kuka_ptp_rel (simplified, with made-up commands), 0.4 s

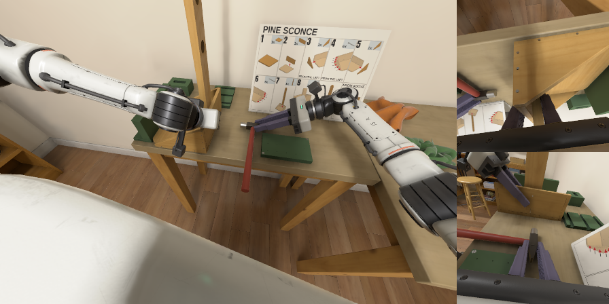R joints 68 9 -59 42 -66 75 -82, 580 66 25, -14 85 -50, 99 16 1, 20. L joints 108 53 -119 133 40 -76 -78, 509 234 56, 71 13 -69, -17 99 0, 29. Torso joints 291. Base. Head 20 52. Camera 140 24 413, 58 21 -79, 34 -94 0

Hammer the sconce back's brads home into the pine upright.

R: PTP_REL {A1 0.62, A2 0.30, A3 0.01, A4 0.72, A5 0.17, A6 0.45, A7 1.46}
R: GRIP(0.0)
L: GRIP(0.2)
